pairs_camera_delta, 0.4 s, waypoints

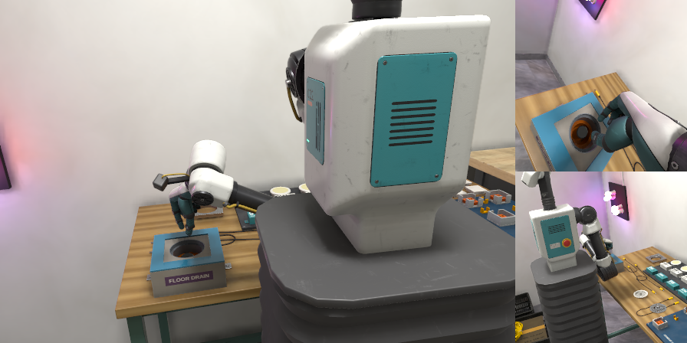R -178 136 925, 2 93 36, -63 -27 73, 11, tips 15 29 124, 15 65 125, 7 44 74, -10 41 66, -22 39 59. Base. Camera 1384, -4 -94 -34

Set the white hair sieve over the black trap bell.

position x=+0 y=-4 z=-1 grip=-6 thumb thumb_x=+0 thumb_y=+3 thumb_z=-1 index index_x=+0 index_y=-5 index_z=-1 middle middle_x=+0 middle_y=+0 middle_z=-2 ring ring_x=+0 ring_y=+0 ring_z=-2 little little_x=+1 little_y=+0 little_z=-1
